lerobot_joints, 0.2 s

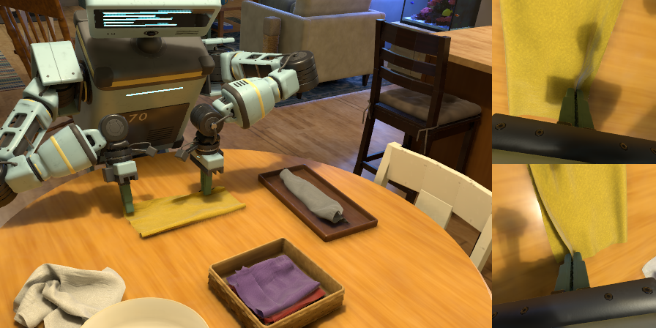R joints 88 43 -63 143 -130 109 171, 407 -168 21, 38 0 -92, 92 2 38, 2. L joints 137 21 -108 117 95 -73 4, 412 51 23, 0 0 -100, -100 -1 0, 2. Torso joints 293. Base. Camera 1450 -469 717, -75 47 -47, 51 86 5
{"right_j1.pos": 88.0, "right_j2.pos": 43.0, "right_j3.pos": -62.8, "right_j4.pos": 142.8, "right_j5.pos": -129.7, "right_j6.pos": 108.9, "right_j7.pos": 171.3, "right_grip.pos": 2, "left_j1.pos": 137.4, "left_j2.pos": 21.1, "left_j3.pos": -108.5, "left_j4.pos": 116.8, "left_j5.pos": 95.1, "left_j6.pos": -72.5, "left_j7.pos": 3.7, "left_grip.pos": 2, "t1.pos": 292.8, "forward.pos": 0.0, "left.pos": 0.0, "turn_left.pos": 0.0}

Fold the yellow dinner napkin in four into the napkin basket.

{"right_j1.pos": 88.0, "right_j2.pos": 43.0, "right_j3.pos": -62.8, "right_j4.pos": 142.8, "right_j5.pos": -129.7, "right_j6.pos": 108.9, "right_j7.pos": 171.3, "right_grip.pos": 25, "left_j1.pos": 137.3, "left_j2.pos": 21.1, "left_j3.pos": -108.5, "left_j4.pos": 116.7, "left_j5.pos": 95.0, "left_j6.pos": -72.5, "left_j7.pos": 3.7, "left_grip.pos": 25, "t1.pos": 292.8, "forward.pos": 0.0, "left.pos": -0.1, "turn_left.pos": 0.0}
